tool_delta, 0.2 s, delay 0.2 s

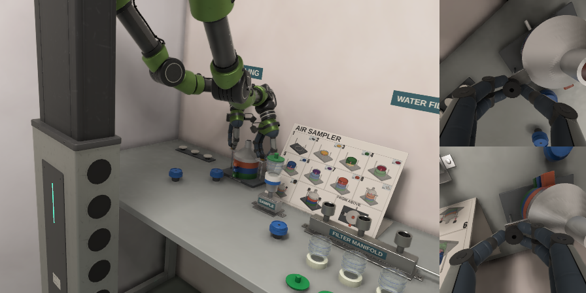R 217 454 1380, -4 100 6, -60 -7 80, 16, tips 0 -17 145, 12 16 146, -12 16 146. L 101 454 1492, 0 100 7, 13 7 -99, 16, tips 0 18 145, 12 -15 146, -12 -15 146. Base. Camera 582, 3 30 95, 100 -9 0

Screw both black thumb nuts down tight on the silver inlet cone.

R501501499501496576485t500518493i500489496m500489495 L500501499499504576485t500484494i500513496m500509496 B500500500
